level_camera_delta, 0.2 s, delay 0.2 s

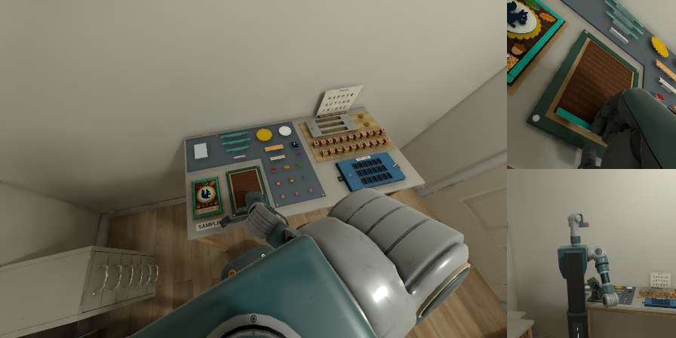R -6 662 187, 1 100 -8, -14 8 99, 8, tips 17 30 106, 18 63 108, 6 44 74, -10 41 65, -22 39 59. Base. Head -28 60. Camera 666, 0 87 49, 100 0 0

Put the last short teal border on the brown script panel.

R490482545502500500501t500500500i500500501m500500500r500500500l500500500 B500500500
